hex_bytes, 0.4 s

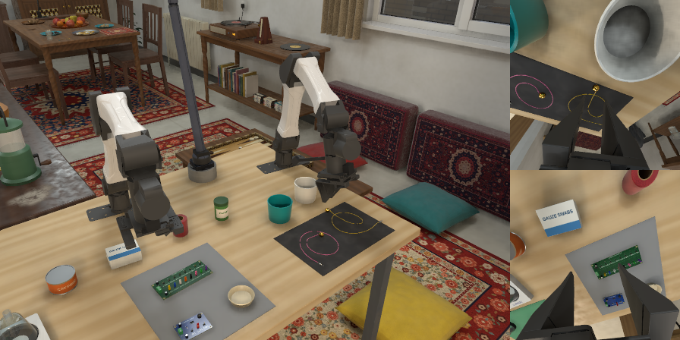R -251 614 780, 1 100 3, 89 -2 45, 75. L 218 675 1050, 16 97 -18, 65 3 76, 32. Camera 731, 0 49 87, 100 0 0

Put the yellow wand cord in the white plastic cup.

8008008008008008000008087F985880080080092D
